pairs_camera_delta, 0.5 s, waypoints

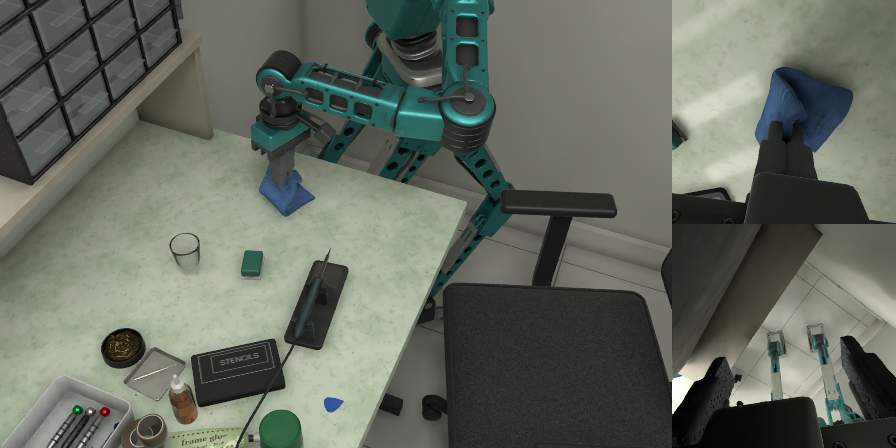R -306 -409 1324, 1 69 73, -36 -67 64, 94. L -95 -86 1292, -3 71 70, 67 -50 54, 5. Camera 1710, -1 -69 -73

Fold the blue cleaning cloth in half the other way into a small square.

R: position x=+0 y=+0 z=+0 | L: position x=+21 y=+17 z=+41 rotation rx=+1.8 ry=+4.4 rz=+1.4 grip=-5
